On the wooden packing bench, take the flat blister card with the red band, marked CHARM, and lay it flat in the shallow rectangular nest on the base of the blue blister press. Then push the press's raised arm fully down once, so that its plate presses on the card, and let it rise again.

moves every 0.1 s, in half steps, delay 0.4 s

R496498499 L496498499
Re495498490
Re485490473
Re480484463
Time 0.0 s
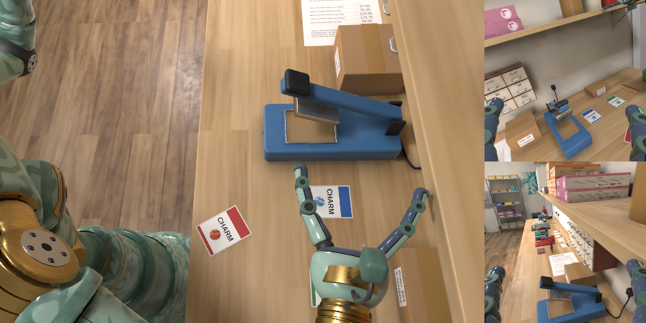C566 R519574274525507597597499475083t500451596i500549597e484629226 L438591374589507455455531416084t500550596i500451597e374643375

Re480482463
Re481482467 L498500499
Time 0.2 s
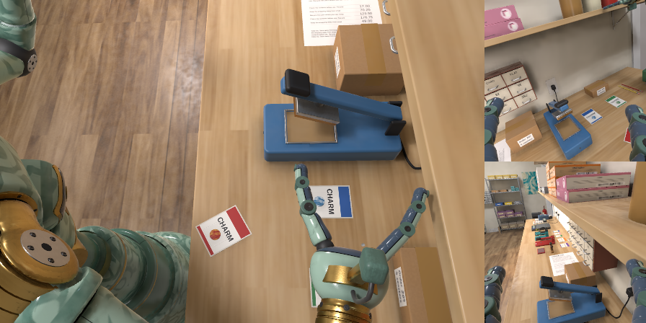C566 R519574274525507597597500475083t500451596i500549597e484628225 L438591374589507455455531416084t500550596i500451597e374643375

Re482480470
Re483480472
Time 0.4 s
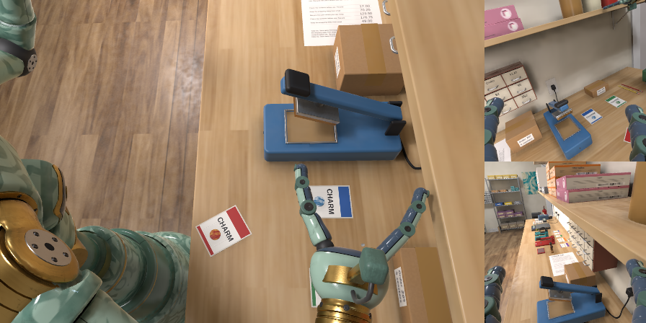C566 R519574274525507597597500475083t500450596i500549597e482627221 L438591374589507455455531416084t500550596i500451597e374643375

R495500503e484484476
R490508520505494497500
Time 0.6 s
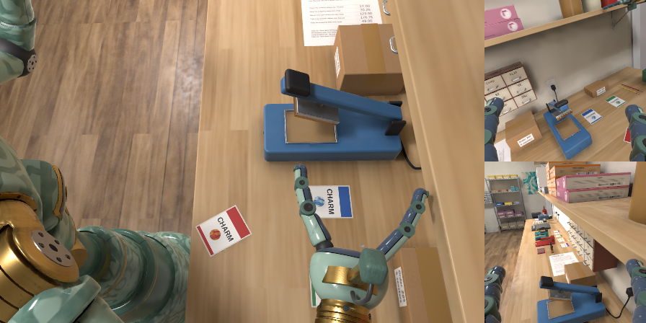C566 R519574274525507597597500475083t500450596i500549597e480625217 L438591374589507455455531416084t500550596i500451597e374643375

R482518538508488494500
R473532556514482496500
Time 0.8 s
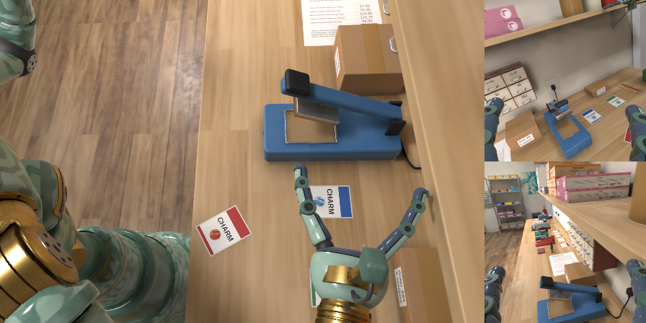C566 R519574274525507597597500475083t500450596i500549597e478623214 L438591374589507455455531416084t500550596i500451597e374643375

R462544570519478499500
R455554574522480504500
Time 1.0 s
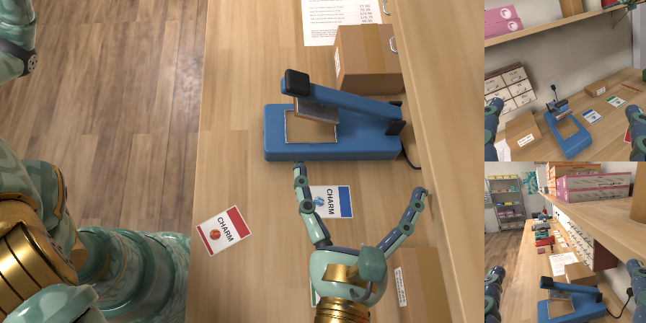C566 R519575276523506597597499477083t500450596i500549597e477622213 L438591374589507455455531416084t500550596i500451597e374643375

R451564571522484511500e480554517
R451572567521488519500e471556514
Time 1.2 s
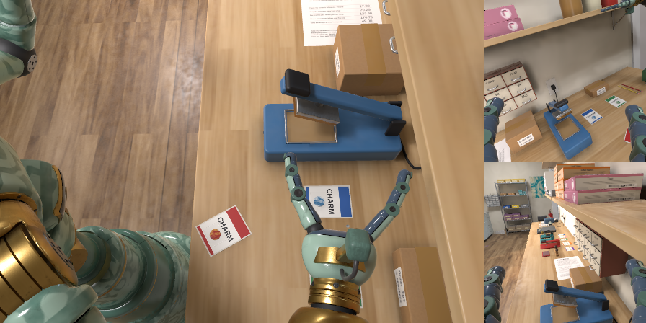C566 R516578282517501599599498483083t500450596i500549597e476625214 L438591374589507455455531416084t500550596i500451597e374643375

R452578561520494525500e465556512
R455584553516502530500e457548504
